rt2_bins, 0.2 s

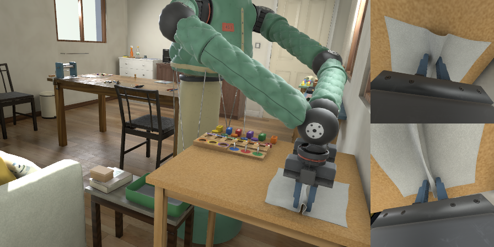R 948 -350 773, 0 0 -100, 84 54 0, 19. L 864 -218 773, 0 0 -100, 84 54 0, 20. Base. Camera 1332 -922 1151, -84 47 -28, 48 88 5

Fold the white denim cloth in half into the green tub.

0 128 129 128 127 127 128 222 128 128 128 128 128 129 222 128 128 128
